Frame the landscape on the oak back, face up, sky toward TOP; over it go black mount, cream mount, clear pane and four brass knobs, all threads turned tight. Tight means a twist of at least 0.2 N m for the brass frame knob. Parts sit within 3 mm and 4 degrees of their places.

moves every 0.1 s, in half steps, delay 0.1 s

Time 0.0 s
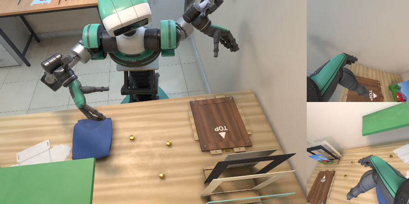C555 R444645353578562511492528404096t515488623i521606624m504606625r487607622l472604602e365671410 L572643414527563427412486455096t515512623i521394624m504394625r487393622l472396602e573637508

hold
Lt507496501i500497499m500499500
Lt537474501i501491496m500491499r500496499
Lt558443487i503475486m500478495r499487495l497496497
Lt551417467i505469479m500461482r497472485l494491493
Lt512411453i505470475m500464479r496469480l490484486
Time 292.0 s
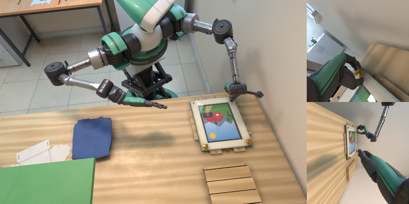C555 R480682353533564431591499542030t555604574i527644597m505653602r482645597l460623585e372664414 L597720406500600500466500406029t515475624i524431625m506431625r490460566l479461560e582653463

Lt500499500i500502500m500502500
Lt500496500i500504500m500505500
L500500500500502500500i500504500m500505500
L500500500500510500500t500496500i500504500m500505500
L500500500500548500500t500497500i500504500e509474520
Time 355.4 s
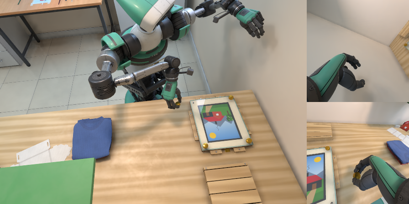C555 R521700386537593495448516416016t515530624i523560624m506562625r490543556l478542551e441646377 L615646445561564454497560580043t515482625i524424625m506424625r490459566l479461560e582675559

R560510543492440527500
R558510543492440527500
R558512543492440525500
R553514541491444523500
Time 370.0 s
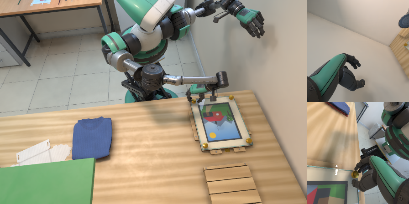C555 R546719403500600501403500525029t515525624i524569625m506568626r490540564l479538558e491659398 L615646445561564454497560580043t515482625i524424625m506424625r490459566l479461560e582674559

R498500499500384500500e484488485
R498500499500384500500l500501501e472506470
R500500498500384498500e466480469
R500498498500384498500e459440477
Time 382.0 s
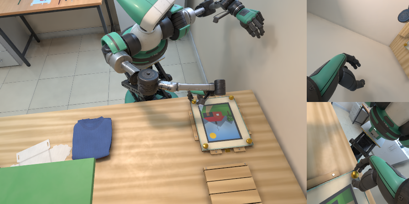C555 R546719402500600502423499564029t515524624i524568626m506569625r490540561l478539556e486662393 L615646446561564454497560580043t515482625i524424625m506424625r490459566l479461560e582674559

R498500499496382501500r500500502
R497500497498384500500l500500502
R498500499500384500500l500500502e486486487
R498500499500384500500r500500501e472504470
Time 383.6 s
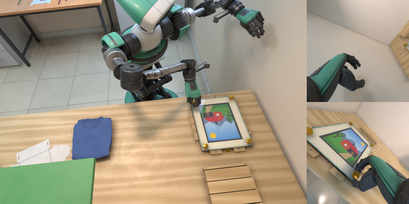C555 R545720402500600500526500403029t515524624i524569625m507569625r490541566l479539559e469645385 L615646446561564454497560580043t515482625i524424625m506424625r490459566l479461560e582674559

Rt500505500i500494500m500495500
R500500500500510500500t500502500i500494500m500495500
R500500500500548500500t500499500i500499500m500495500
R500498502498588500500m500497500
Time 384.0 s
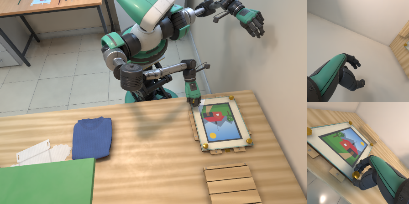C555 R545720402500600500523500403021t515528625i524564626m507563626r490541566l479539559e470645385 L615646446561564454497560580043t515482625i524424625m506424625r490459566l479461560e582674559

R503498503498608500500t501510497i499494498m500498498r500500499l500500499
R503498503498614500500t502520494i498490497m499494496r500500497l500500497e564524544
R503496503500616500500t503525492i498488496m499490495l501500497e554544536
R500496502500616500500m499488495r500500497
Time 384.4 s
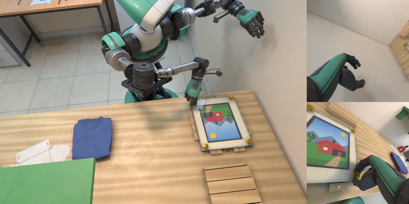C555 R545720402500600500453500411019t514529624i524562625m507563625r490541565l478539558e483650392 L615646446561564454497560580043t515482625i524424625m506424625r490459566l479461560e582674559

R500498500500614500500t504522493i498488496r500500497l501501498e534524529
R500496500498614500500l501501498e528502528
R500496502498614500500r500500497l500500498e514506517
R502496501500616500500r499500497l500500498
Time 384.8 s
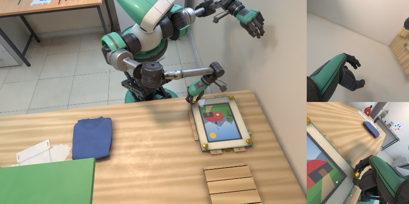C555 R545720402500600500403500476017t514530624i524562625m506563625r491541561l479540555e491656398 L615646445561564454497560580043t515482625i524424625m506424625r490459566l479461560e582674559

R502496501500616498500e485538479
R500498500500614498500r500501497l500501498
R500498500500614498500
R500496500500616500500
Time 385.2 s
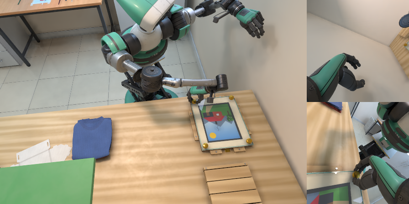C555 R546720402499600500412500547017t515531624i524562626m506563626r490540559l479540553e488662395 L615646445561564454497560580043t515482625i524424625m506424625r490459566l479461560e582674559

R500498500502616500500r499501499l500501499e419500438
R500498500500614498500
R500498498500614498500
R500498498500616498500r500501499
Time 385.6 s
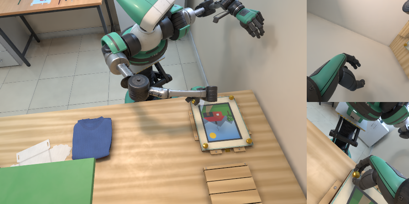C555 R545720402499600500486500599017t516530624i524562626m506563625r490542557l478541552e472663383 L615646445561564454497560580043t515482625i524424625m506424625r490459566l479461560e582674559

R500498498500616500500
R500498498500614500500e413452480
R500500500500604498500
R500500498498596499500e462400513
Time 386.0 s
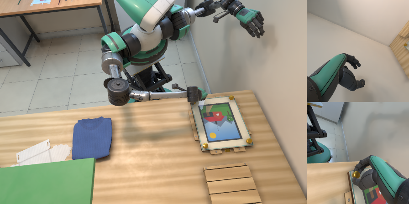C555 R545720402498600500564501577017t516530624i524562626m506563625r490543556l478541551e452657376 L615646446561564454497560580043t515482625i524424625m506424625r490459566l479461560e582674559

R500500498500574498500
R499498496500540498500t501521493
hold
hold
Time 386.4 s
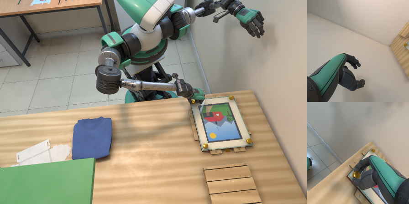C555 R545720402500600500593500536017t515530624i524562625m506563625r490543556l478541551e447641379 L615646446561564454497560580043t515482625i524424625m506424625r490459566l479461560e582674559

hold
R500500498500498500500t500512496i499493498m500493497
R501500498500492500500t500501500i500499500m500499500
R501498498500464500500t500499500i500501500m500501500
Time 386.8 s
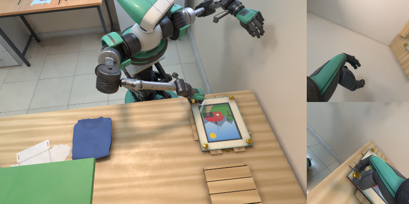C555 R545720402500600500594500535017t515530624i524562625m506563625r490543556l478541551e447641379 L615646446561564454497560580043t515482625i524424625m506424625r490459566l479461560e582674559

R501496498500432500500t500499500i500502500m500502500
R502496500500410502500t500499500i500502500m500503500
R500496502500394502500t500498500i500502500m500503500
R501496504502386500500t500496500i499504499m500504500r500498502l500499502
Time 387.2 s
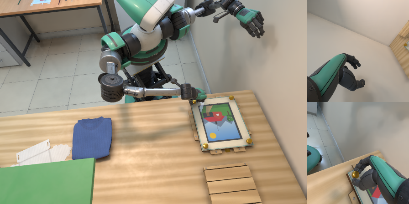C555 R545720401500600500577500563022t515528625i525565626m506564626r490543556l478541551e450653376 L615646445561564454497560580043t515482625i524424625m506424625r490459566l479461560e582674559

R502496501502384500500t500497500r500498506l500499503
R502498501500384500500i499502500r500500505l501497504
R500500502500384500500r500500503l501499505
R500500502500384500500r500500502
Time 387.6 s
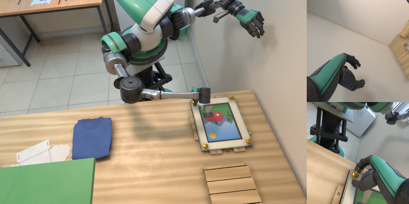C555 R546719401500600500507500600029t515525625i524569625m506568626r490541560l478540554e469661381 L615646445561564454497560580043t515482625i524424625m506424625r490459566l479461560e582674559

R500500502498382500500r500500502l500500503
R500500502498382500500r500500502
R500498502496384501500r500500502l500500502
R498498500496384501500r500500502e534466539
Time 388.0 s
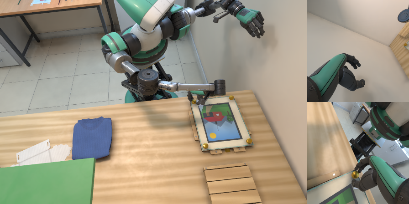C555 R546719402500600502423499564029t515524625i523569626m506569626r490541563l478539558e486662393 L615646446561564454497560580043t515482625i524424625m506424625r490459566l479461560e582674559

R498500500496384501500r500500502
R498500499498384500500
R498500500500384500500r500499501e487484489
R498500500500384500500e475498473
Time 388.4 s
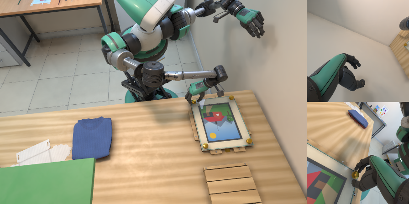C555 R546719402500600501400500496029t515524625i523569626m506569626r490541565l478539560e491656398 L615646446561564454497560580043t515482625i524424625m506424625r490459566l479461560e582674559

R498498500500384500500
R498500499500384500500
R498500499500386500500e449454467
R498504499500386500500
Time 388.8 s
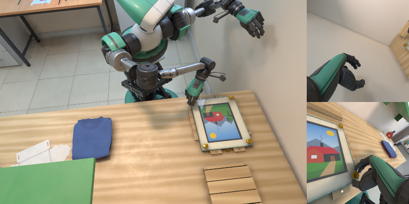C555 R545719402500600500446500416029t515524625i523569626m506569626r490540566l478539560e484652392 L615646445561564454497560580043t515482625i524424625m506424625r490459566l479461560e582674559

R498504499500384500500
R498502500500410502500
R496502501500454502500
hold
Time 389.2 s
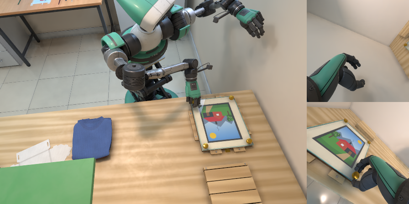C555 R545720402500600500520500402029t515524625i523569626m506569626r490540566l478539560e471645385 L615646445561564454497560580043t515482625i524424625m506424625r490459566l479461560e582675559

hold
hold
Rt500506500i500493500m500494500
R500500500500502500500t500512500m500489500
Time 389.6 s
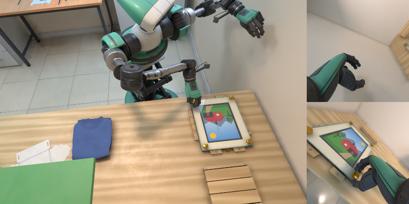C555 R545720402499600500526500403029t515524625i523569626m506569626r490540566l478539560e469645384 L615646446561564454497560580043t515482625i524424625m506424625r490459566l479461560e582674559

R500500500500504500500i500493500m500494500
R500500500500510500500t500500499i500498499m500494499
R500500500500546500500t501517494i499490497m499492496r500500499l501500499
R502498500500584498500t503531487i497483494m499485493r500500497l501500497
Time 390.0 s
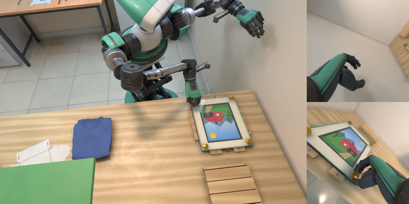C555 R545720402499600500522500402020t515528626i524564626m506563626r490540566l478539560e470645385 L615646446561564454497560580043t515482625i524424625m506424625r490459566l479461560e582674559

R502496501498606499500t506542479i496478491m499483490
R502496501498612500500t508543478i496478491m499482490r500500497e564522544
R502494501500614500500i496478490r500500497l501500498e554544534
R502494501500614500500l501500498
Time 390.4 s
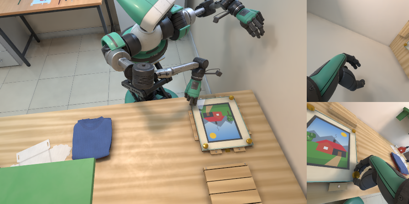C555 R545720402500600500455500411015t513531624i524562626m505560625r490540563l479539557e483650392 L615646446561564454497560580043t515482625i524424625m506424625r490459566l479461560e582674559

R500496500500612500500t508539480i497477490m504485492r500500497l500500498e536524530
R500494500498612500500t505537482i500475490m505487493r500500497l500500498e528496532
R500494498498612499500
R503494495500614498500t502535483i496476490r500501498l500501498
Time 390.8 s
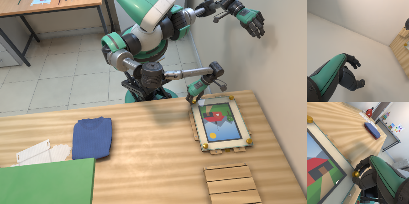C555 R545720403499600500404499472014t517532624i524564626m505559625r490540560l479539554e491656398 L615646445561564454497560580043t515482625i524424625m506424625r490459566l479461560e582674559

R503496495500614498500t503533485i494480492m499486493r500501498l500501498
R501496496500612498500t504530487i494481493m499487494e472528468
R499496496500612498500t505529488i495481493r499501499l500501499
R499496496500614498500t506528488m500487494l500501499
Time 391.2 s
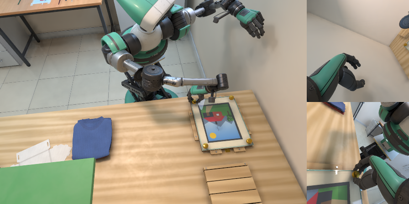C555 R546720402499600500414499551014t513532624i526562626m506560625r490541557l479540552e489662396 L615646445561565454497560580043t515482625i524424625m506424625r490459566l479461560e582674559

R500496498500614498500t506528489i495482493m500488494r500501499
R500496498500614498500t505527489r500502499l500501499
R498496499500614498500
R498496499500614498500t505529488
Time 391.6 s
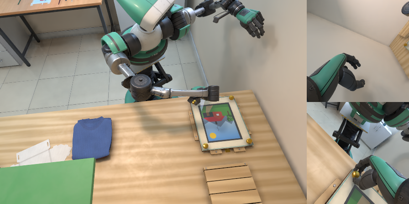C555 R546720402499600500469500595015t515531624i525563626m506560625r490541556l478541551e474664384 L615646445561564454497560580043t515482625i524424625m506424625r490459566l479461560e582674559

R498498499500614498500
R496498501499606496500t505530487i495481492
R496496501499566496500
R499496502500526498500
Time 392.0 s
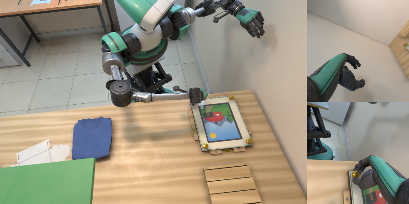C555 R546720401498600500556500583015t515531624i525563626m506560624r490543556l478542551e454661376 L615646445561564454497560580043t515482625i524424625m506424625r490459566l479461560e582674559

Rt505531487i496480492
R500496502500500498500t505533486i496479492m500488495
R499496502500504498500
R498498500498528499500
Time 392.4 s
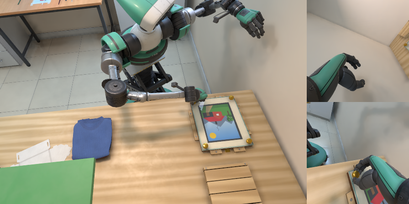C555 R545720401499600501565500576015t515531624i524563626m506559624r490543556l478542551e451660375 L615646445561564454497560580043t515482625i524424625m506424625r490459566l479461560e582674559

R498498500498554500500
R496498501498566500500e467458500
R496498501500564500500t504531487m499489495
R498498500500540500500
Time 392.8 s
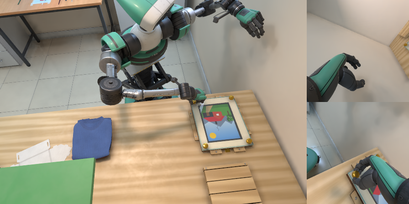C555 R545720401499600500586500552015t515531624i525563626m506560625r490543556l478542551e446654375 L615646446561564454497560580043t515482625i524424625m506424625r490459566l479461560e582674559

R498498500500516500500
hold
hold
hold
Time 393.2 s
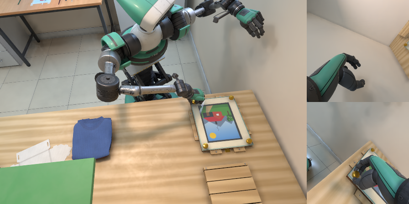C555 R545720401500600501594500535015t515532624i524563626m505559625r490543556l478542551e444650376 L615646446561564454497560580043t515482625i524424625m506424625r490459566l479461560e582674559

R500498500498498500500t503523491i497484494m500492496
Rt501508498i499495499m500497499
R500498500500498500500t500499500i500501500m500501500
R500498500500492500500t500499500i500501500
R500496502500460500500t500499500i499502500m500502500
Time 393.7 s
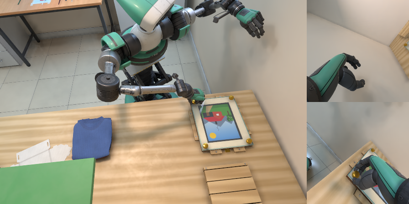C555 R545720401500600500593500536016t515531624i525564626m505560625r490543556l478542551e444650376 L615646446561564454497560580043t515482625i524424625m506424625r490459566l479461560e582674559

R500494502500426500500t500498500i499502500m500502500
R500496502500402500500t500495500i499505500m500506500r500499501l500499501
R500496502500390500500t500494499i500504499m501507499r500499502
R502496501500384500500t500497500m501507500r500498506l501498505
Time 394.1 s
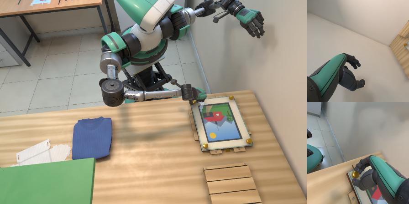C555 R545719401499600500568501573024t515527625i524567626m505564625r490543556l478542551e449660375 L615646445561564454497560580043t515482625i524424625m506424625r490459566l479461560e582674559

R502496501500384500500i500500499m501503500r500499504l501499503
R500498502500384500500r500497504l501498506
R500500500500384500500t500501500r500498503
R500500500498382500500i500499500m500499500r500499503l500499504
